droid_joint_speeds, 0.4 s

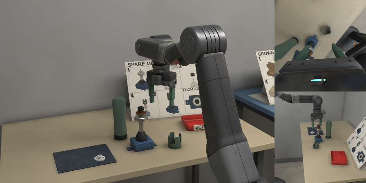R joints 71 34 57 0 88 61, 185 -553 197, 0 0 -100, -75 66 0, 80. Torso joints 317. Base. Camera 396 753 645, -8 -95 -29, -99 10 -3

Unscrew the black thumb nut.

[-0.25, 0.15, -0.28, 0.01, 0.13, 1.92, 0.27, 0.000, 0.000, 0.000, 0.000]
